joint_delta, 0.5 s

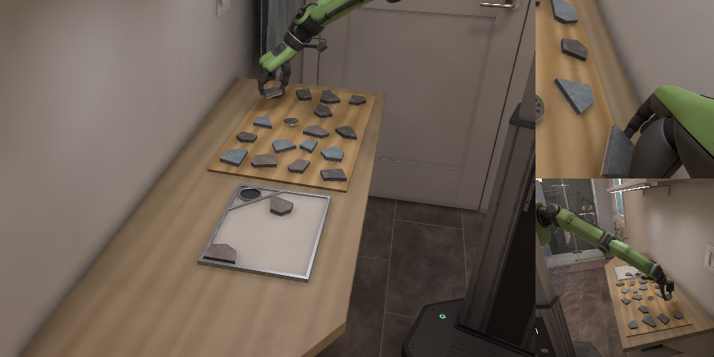R joints -44 59 20 37 76, -2 -774 71, -11 -17 -98, 84 -53 0, 30, tips 15 15 124, 15 77 125, 6 44 63, -10 43 56. Torso joints 862. Base. Camera 1327 27 732, -72 -44 -53, -53 85 1

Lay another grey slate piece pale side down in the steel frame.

R498501505496502484t501518497i501482496m500500500r500500500 B500500611
